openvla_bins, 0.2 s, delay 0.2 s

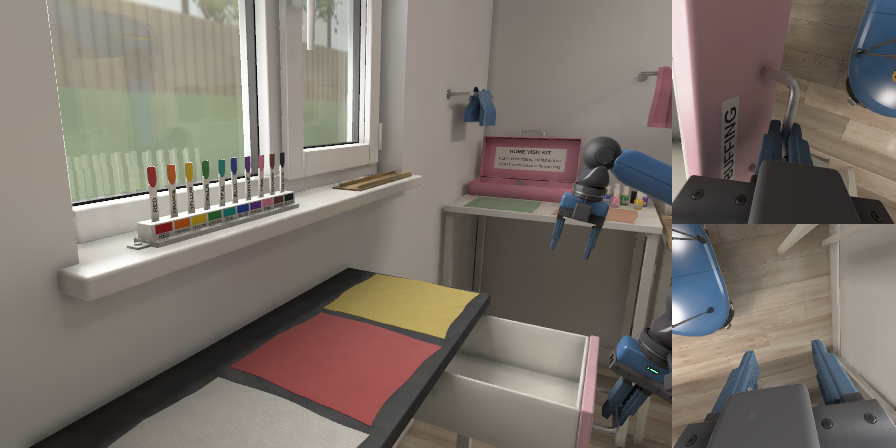R 545 57 1092, -15 94 31, -85 -28 44, 61. L 462 312 778, -31 87 38, 81 45 -37, 10. Base. Camera 1163, 0 -97 -23

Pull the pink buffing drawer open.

128 128 128 128 128 128 166 129 128 127 128 128 128 0 128 128 128
